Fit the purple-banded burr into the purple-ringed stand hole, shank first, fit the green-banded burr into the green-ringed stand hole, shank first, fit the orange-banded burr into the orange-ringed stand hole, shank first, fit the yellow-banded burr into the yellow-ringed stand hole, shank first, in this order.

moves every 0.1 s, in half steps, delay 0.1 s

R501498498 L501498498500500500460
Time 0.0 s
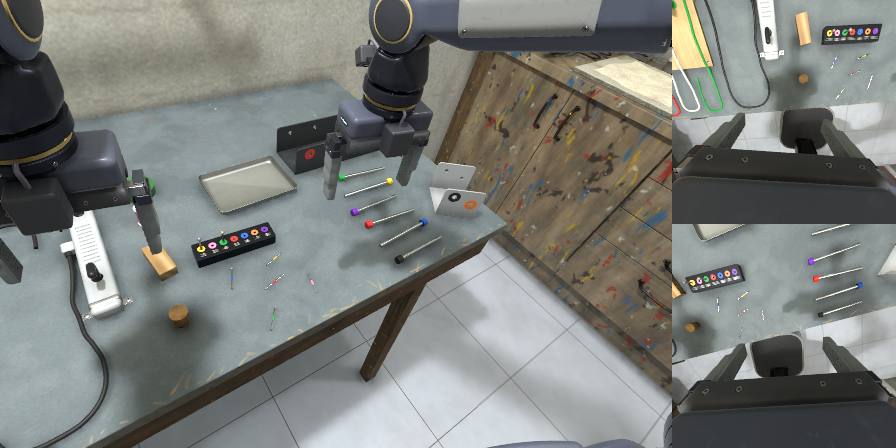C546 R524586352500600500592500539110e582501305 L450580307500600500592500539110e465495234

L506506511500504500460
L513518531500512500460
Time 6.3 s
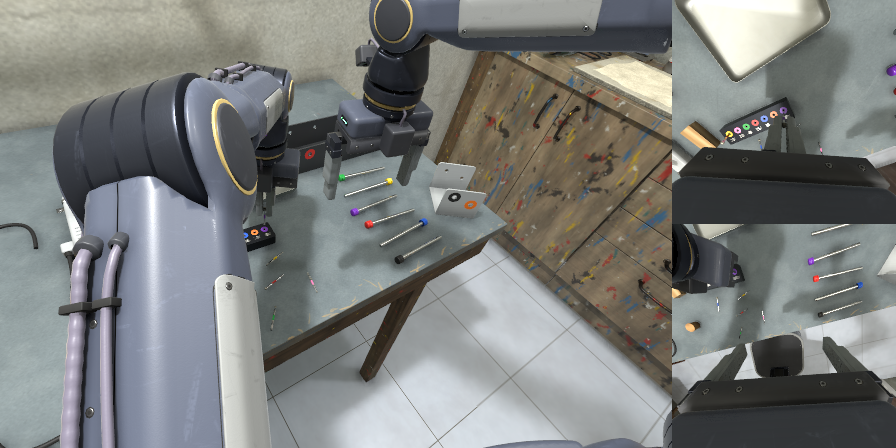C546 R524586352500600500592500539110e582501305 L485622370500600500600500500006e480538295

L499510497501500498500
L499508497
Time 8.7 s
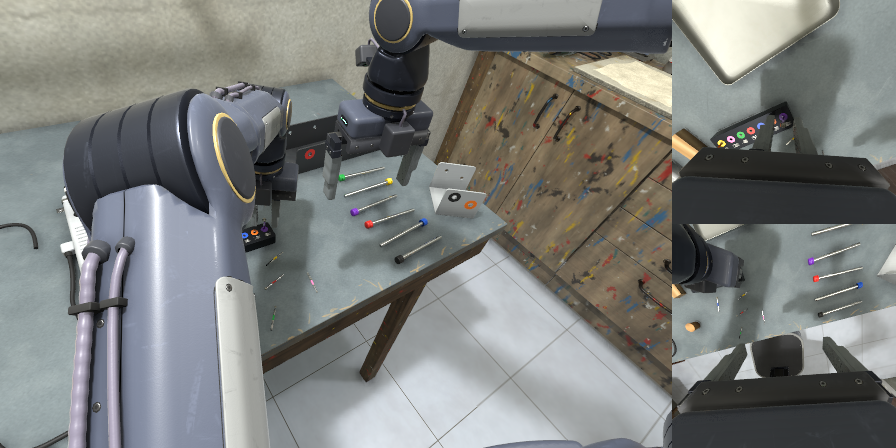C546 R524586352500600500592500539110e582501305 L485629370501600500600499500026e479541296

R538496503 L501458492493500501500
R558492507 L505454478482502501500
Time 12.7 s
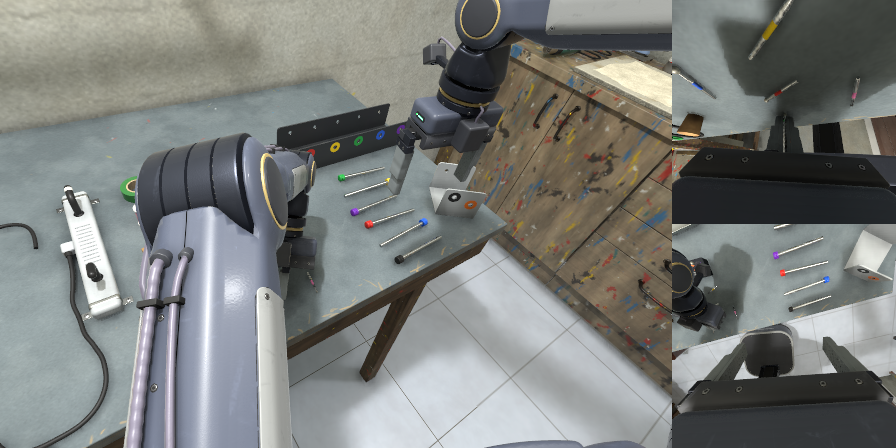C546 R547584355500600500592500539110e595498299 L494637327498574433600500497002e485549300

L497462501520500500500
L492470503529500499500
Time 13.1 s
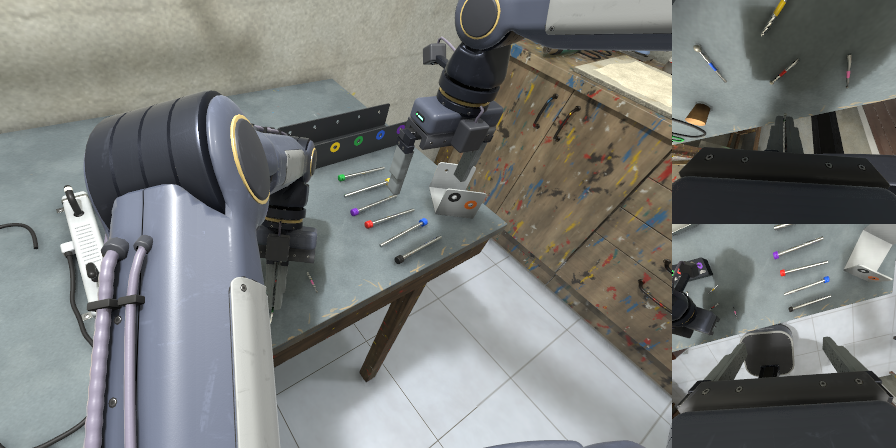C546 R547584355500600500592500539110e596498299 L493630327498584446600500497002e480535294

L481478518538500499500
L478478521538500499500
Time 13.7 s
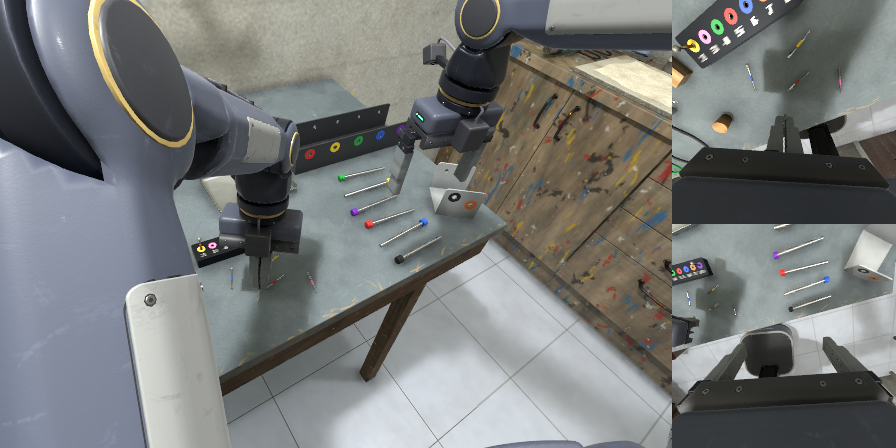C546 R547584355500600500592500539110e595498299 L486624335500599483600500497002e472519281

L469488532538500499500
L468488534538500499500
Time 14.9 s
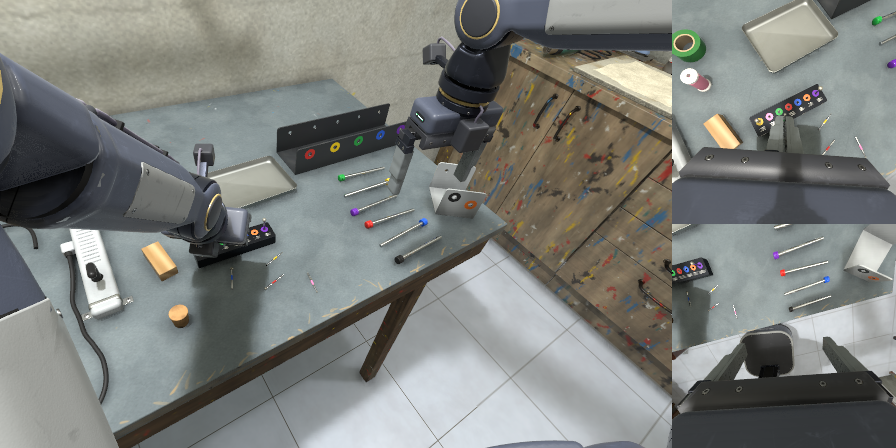C546 R547583355500600500592500539110e595498299 L469623355502583556600500497002e465514272

L496508514527500498500
L497506507520500500500
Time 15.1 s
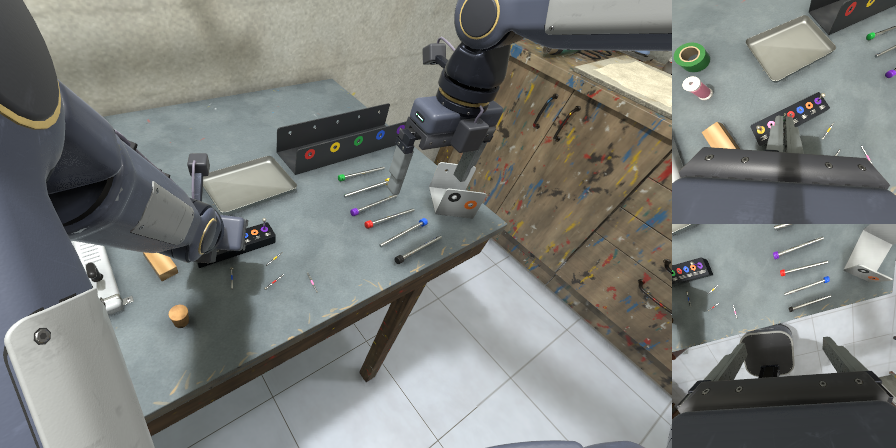C546 R547583355500600500592500539110e595498299 L468624357502575566600500497002e468515274

L498502504
hold
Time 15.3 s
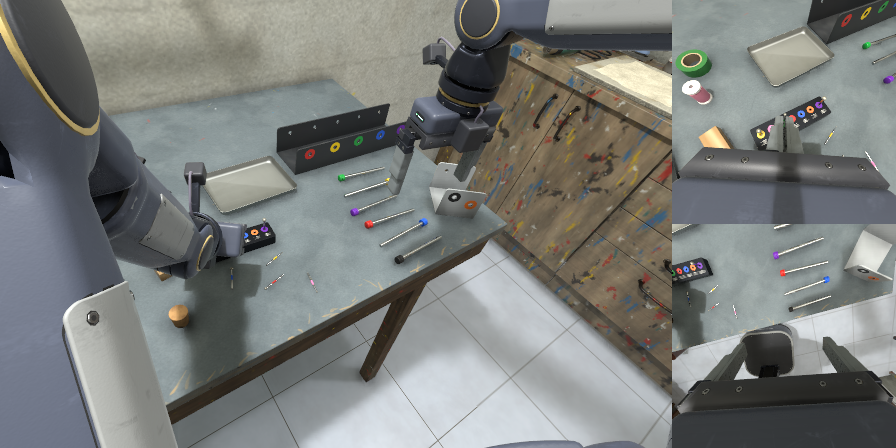C546 R547584355500600500592500539110e595498299 L468625358502569572600500497002e470516277

hold
hold
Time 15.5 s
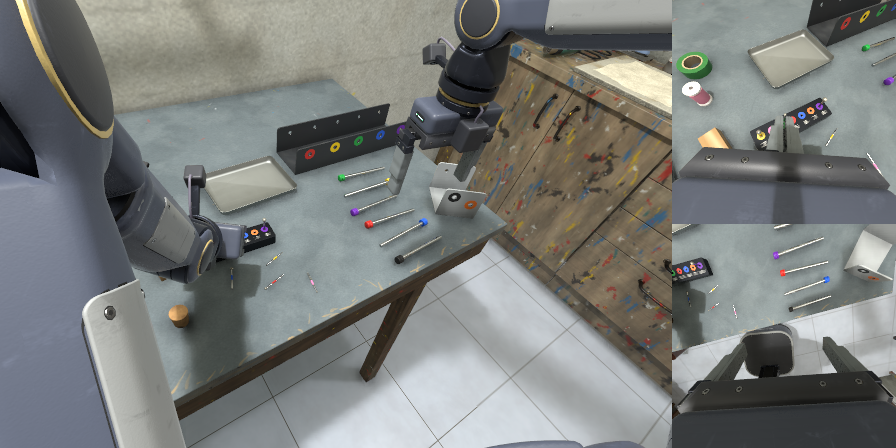C546 R547584355500600500592500539110e595498299 L468625358502569572600500497002e470516277

L501500498
L499504497502500501500
L499506497
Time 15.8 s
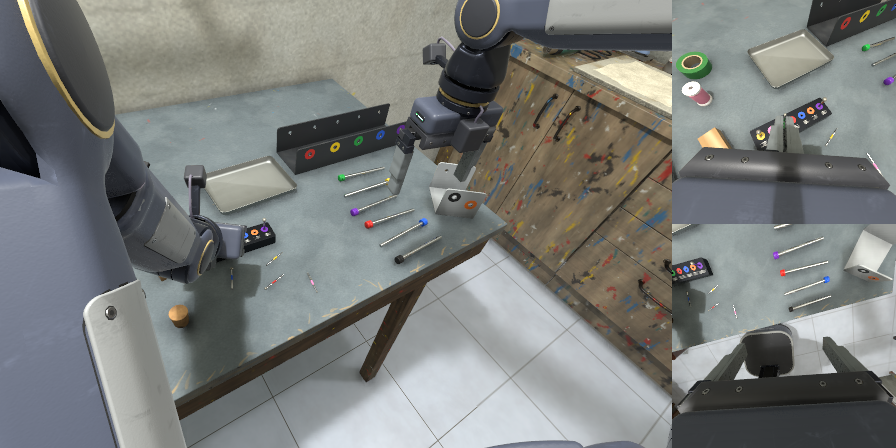C546 R547583355500600500592500539110e595498299 L468625358502569572600500497002e470516277

L501506498
L501506498
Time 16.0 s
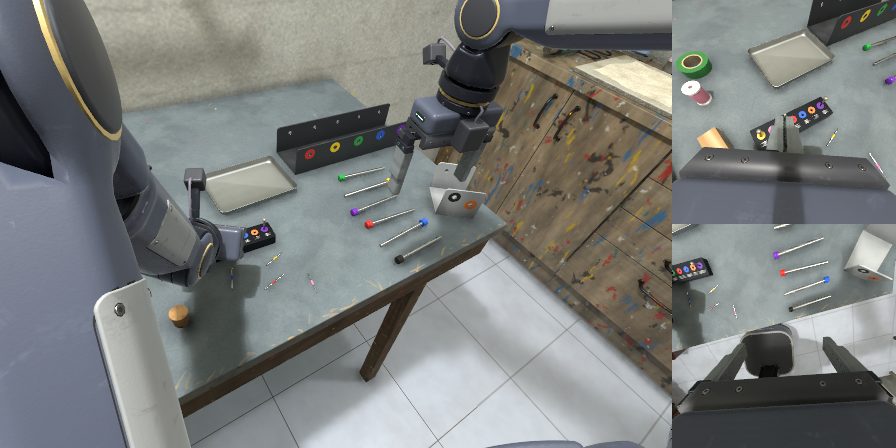C546 R547584355500600500592500539110e595498299 L468626358502569573600500497002e471517278

L501508498
L499508497
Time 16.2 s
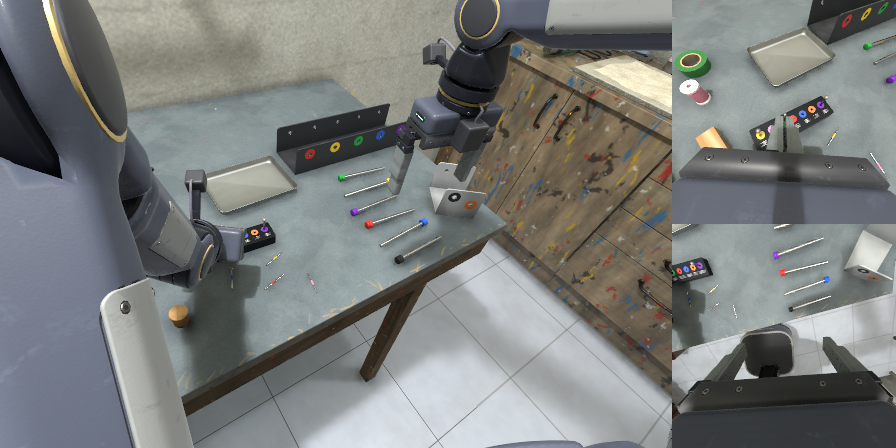C546 R547583355500600500592500539110e595498299 L468627358502569573600500497002e471518279

L501510498
L500510500
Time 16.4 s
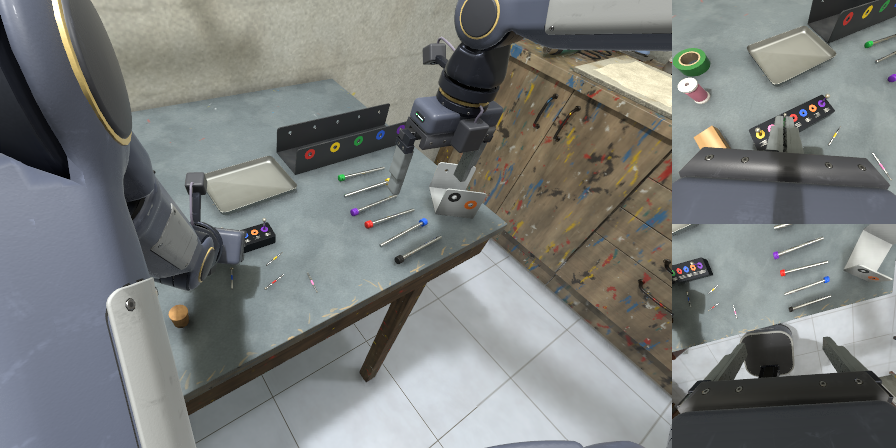C546 R547584355500600500592500539110e595498299 L468628358502569573600500497002e471518279

L501510498
L501508498
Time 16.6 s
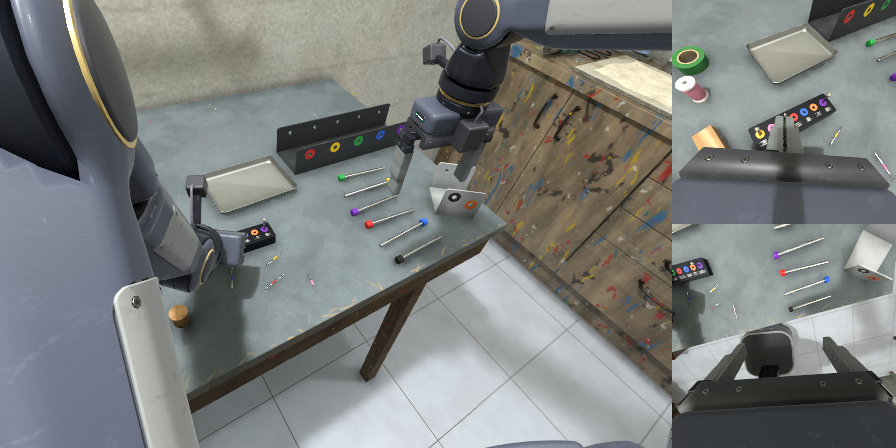C546 R547584355500600500592500539110e595498299 L468629359502569573600500497002e471519280

hold
hold
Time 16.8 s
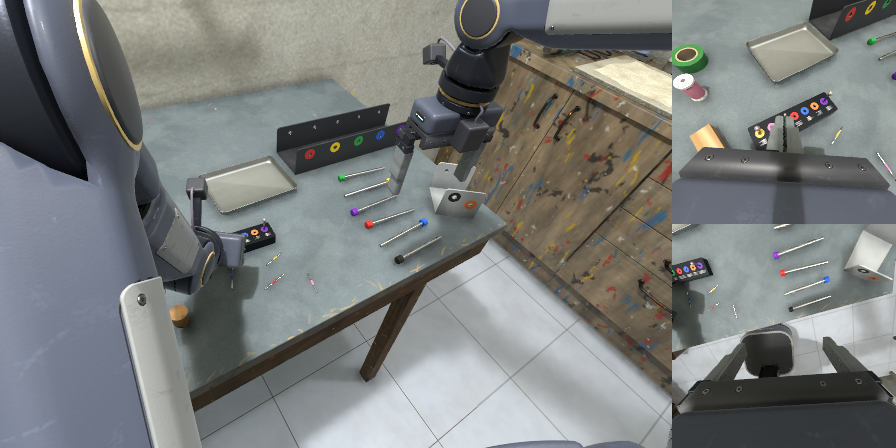C546 R547584355500600500592500539110e595498299 L468630358502569573600500497002e471520281

hold
L501498498500500500518
hold
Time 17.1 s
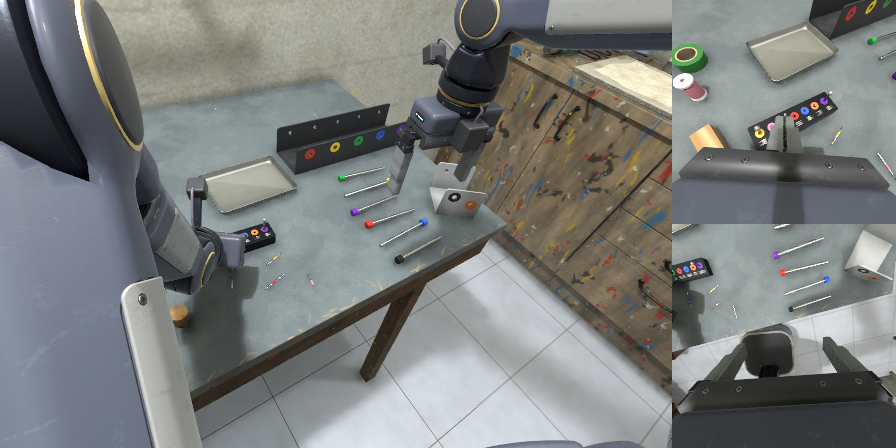C546 R547584355500600500592500539110e595498299 L468630358502569573600500497002e471520281

hold
hold
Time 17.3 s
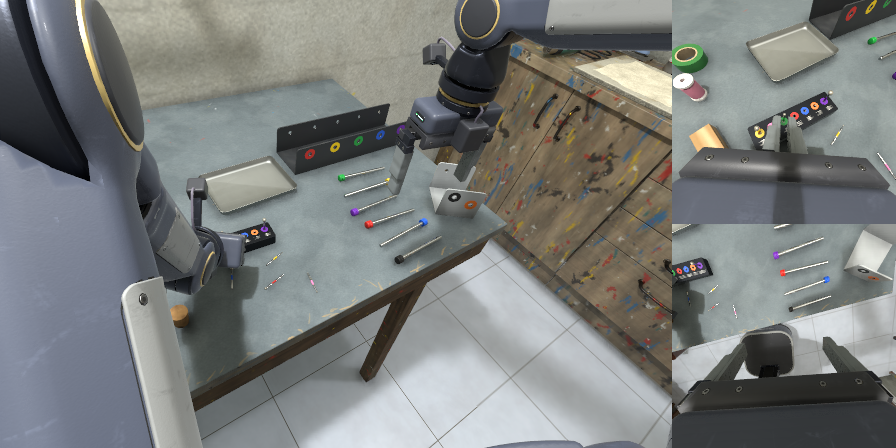C546 R547584355500600500592500539110e595498299 L468630358502569573600500497016e471520281

hold
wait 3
L500484485496500498500
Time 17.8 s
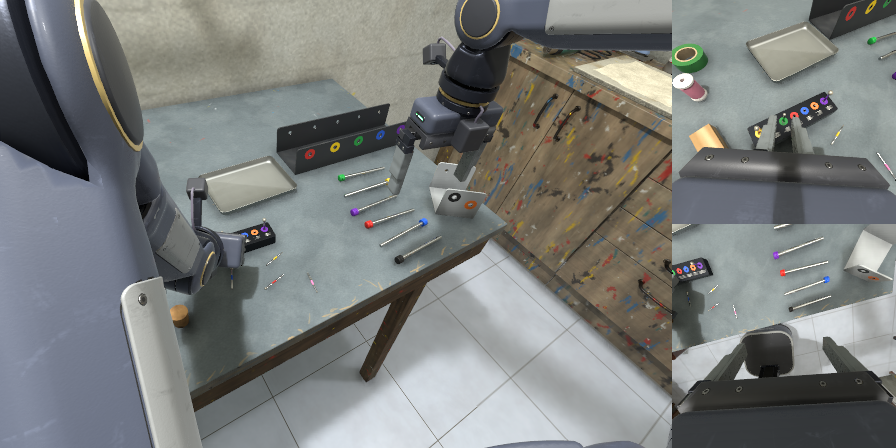C546 R547584355500600500592500539110e595498299 L468630358502569573600500497020e471520281

L500474474492502499510
L499478476480504500500
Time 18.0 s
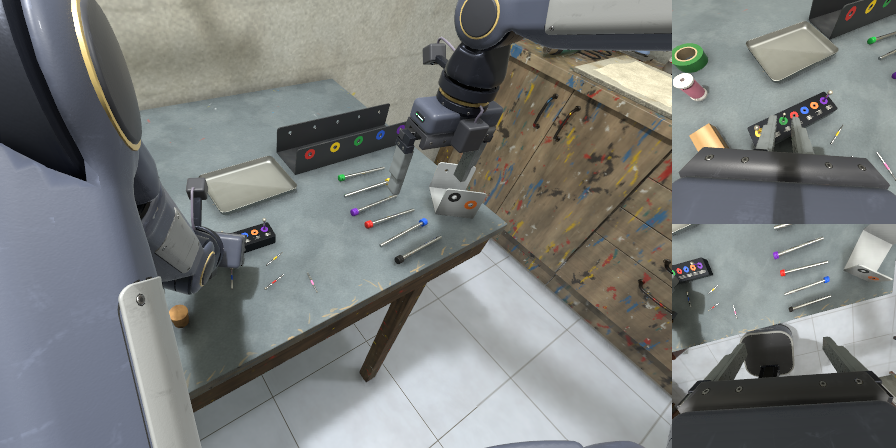C546 R547584355500600500592500539110e595498299 L468629358502569572600500497020e470519279

L499490487471506503500
L493490495464508502500
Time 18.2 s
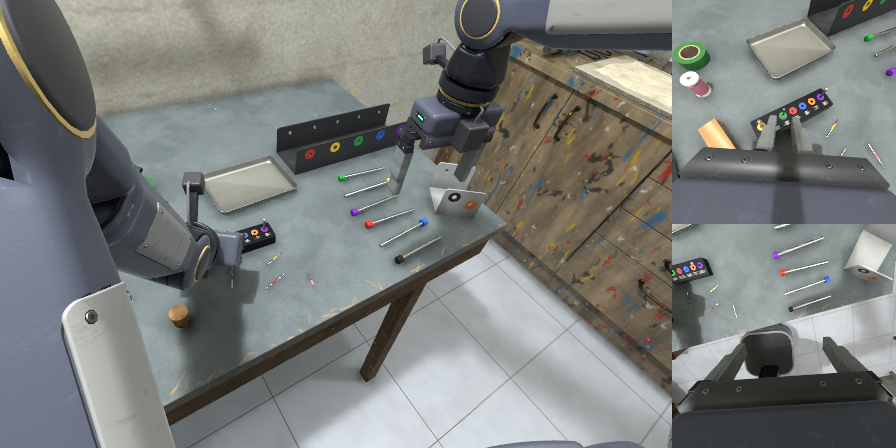C546 R547583355500600500592500539110e595498299 L468627355503574568600500496020e468516275

L491490496464510504500
L487488495465512505500
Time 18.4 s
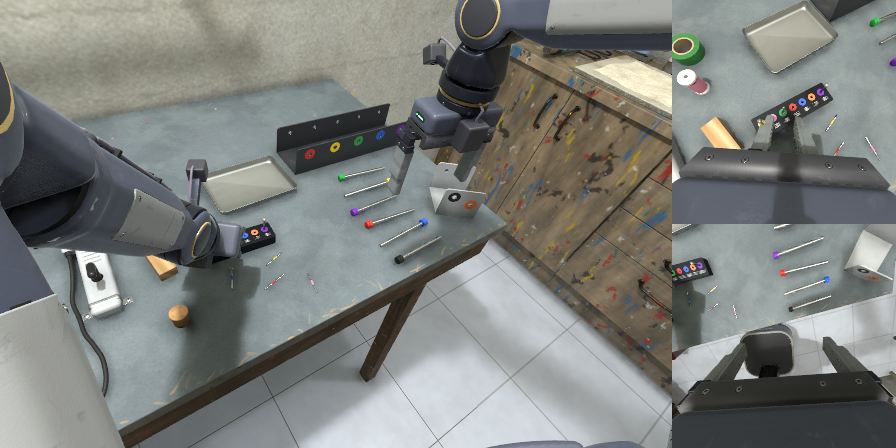C546 R547584355500600500592500539110e595498299 L467626355504583555600500492030e457518270

L493490495465516505500
L491490496468520504500
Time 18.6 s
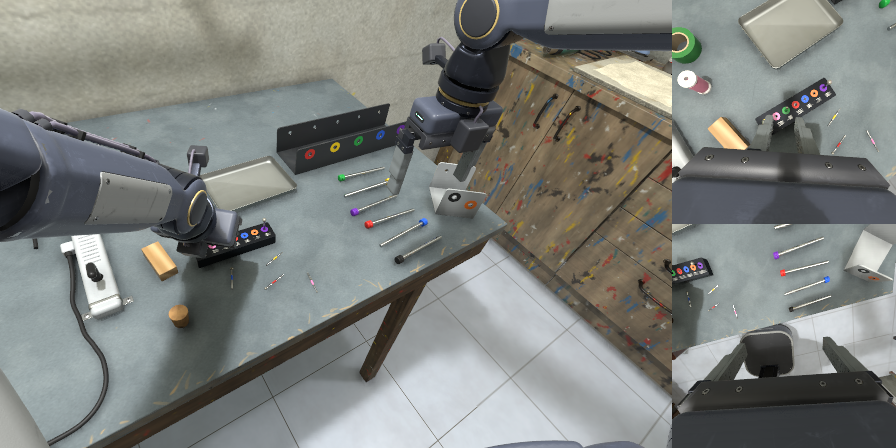C546 R547583355500600500592500539110e596498299 L466624354505590544599501487030e453521270

L490490498470522505500
L488492497473524506500
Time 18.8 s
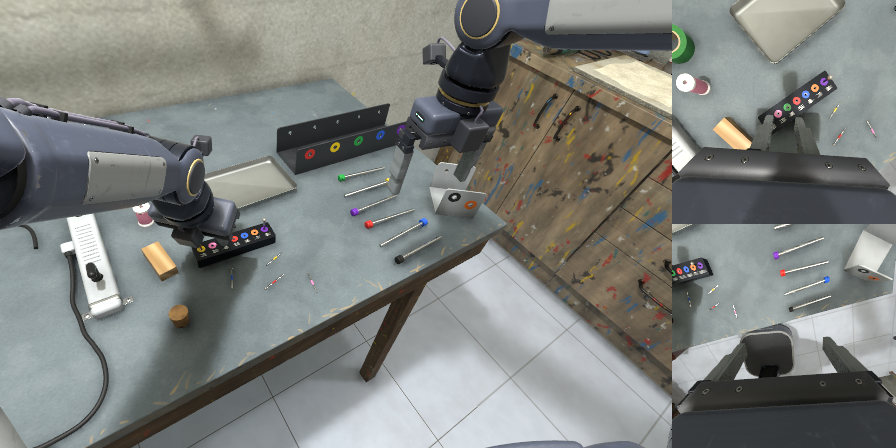C546 R547583355500600500592500539110e595498299 L465624354507594533598500480030e451524271

L490492498475528507500
L488492497477530508500
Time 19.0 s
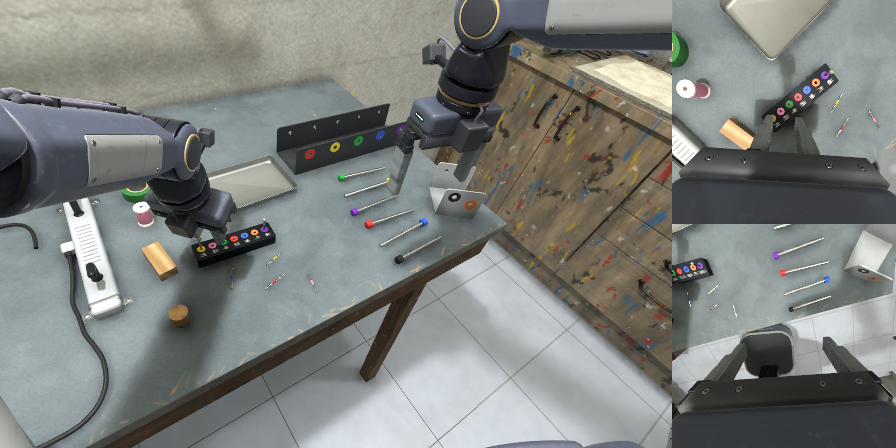C546 R547583355500600500592500539110e596498299 L463623354507597523596500471030e450527273

L490492498482532507500e501530524
L489494500483534508500e501528522
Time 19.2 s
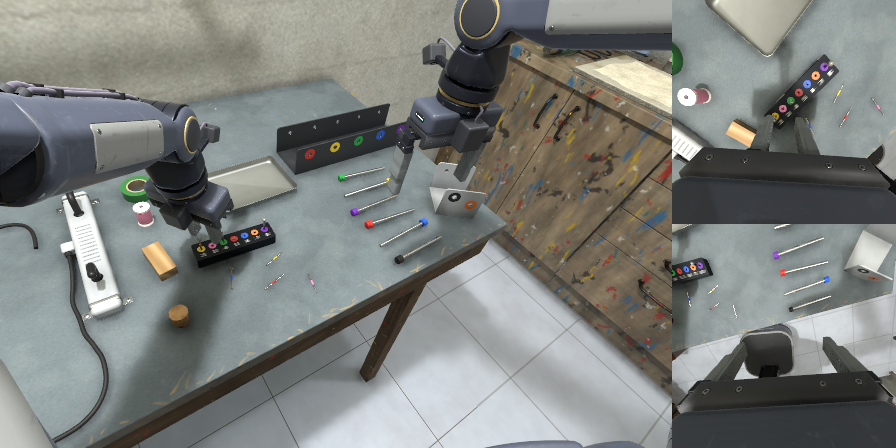C546 R547584355500600500592500539110e596498299 L462622354507599515592500460030e451530276

L489498500488534508500e504524521
L494498499491534507500e507520520
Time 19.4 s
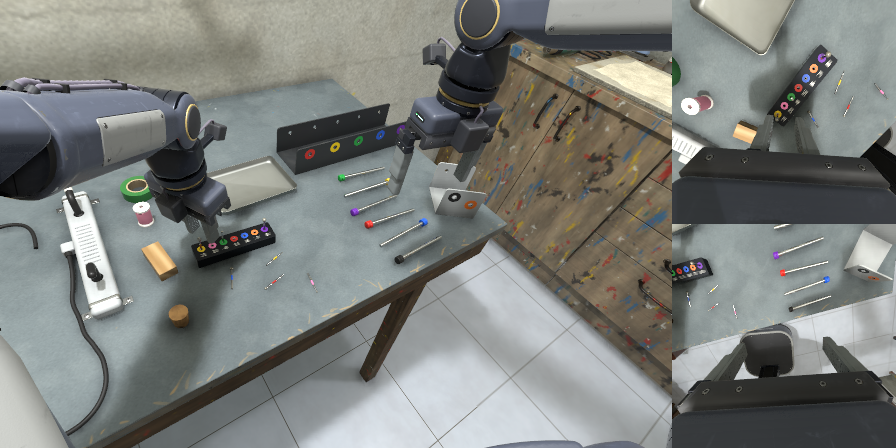C546 R547583355500600500592500539110e596498299 L461622354506599510588500452030e451531277

L494500499492536508500
L494500499493536506500
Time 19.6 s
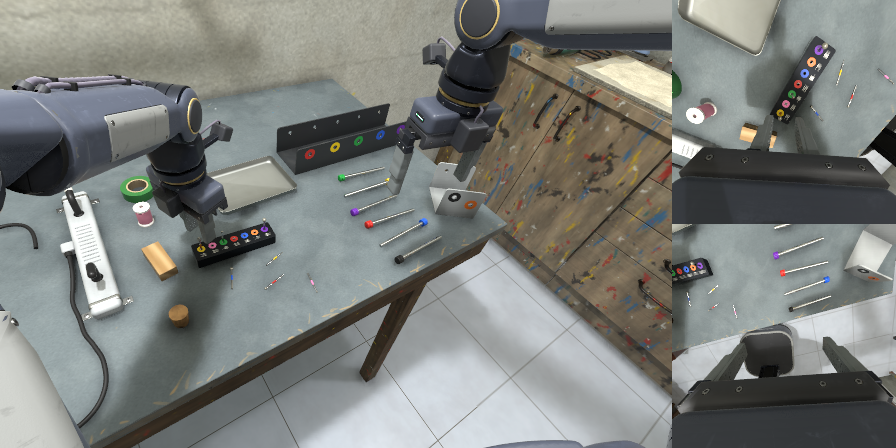C546 R547584355500600500592500539110e596498299 L460622354504600506581500441030e451533278

L496502500496536505500
L496502498496536505500
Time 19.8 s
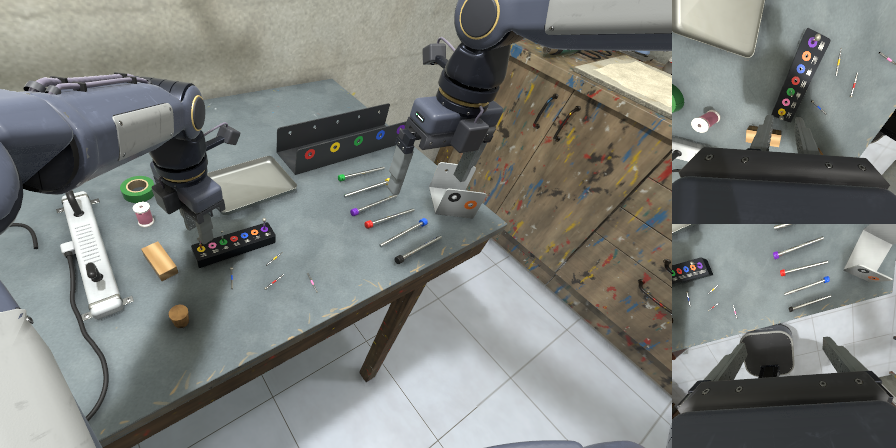C546 R547584355500600500592500539110e596498299 L460622354503600502572500431030e452535280

L498502499498534504500
L500502500499526502500
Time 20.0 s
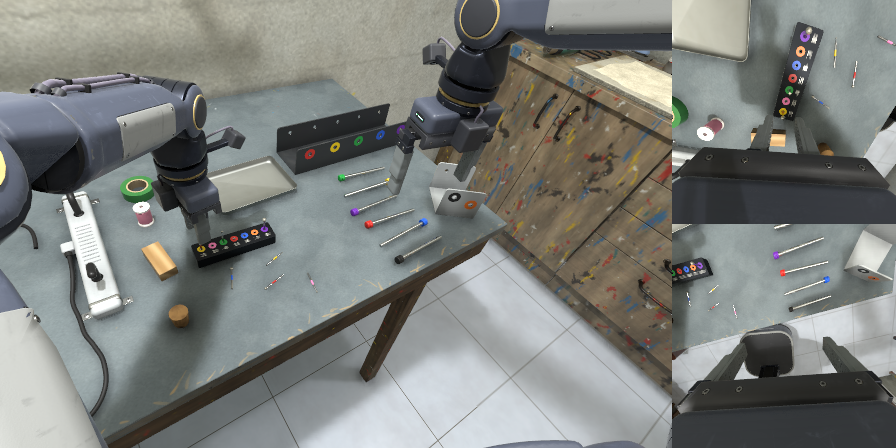C546 R547583355500600500592500539110e596498299 L459622354501600500560500420030e452536281

L501502498499518502500
L501500498499510502500
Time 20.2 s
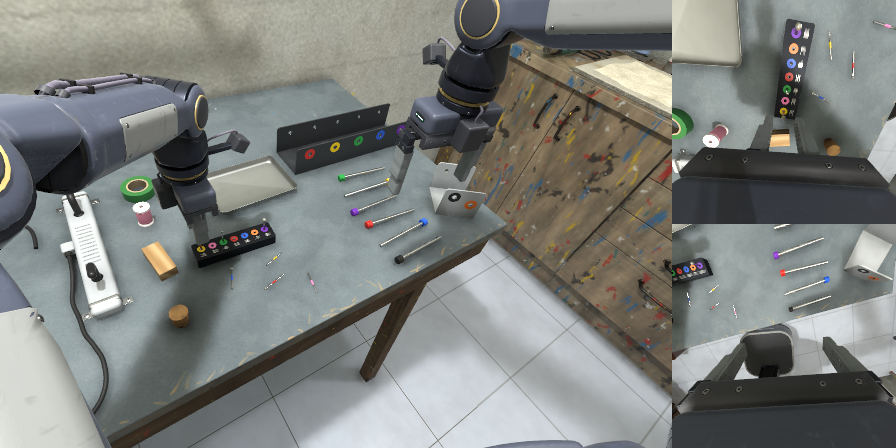C546 R547583355500600500592500539110e596498299 L459623355501600500553500415030e452537281

hold
hold
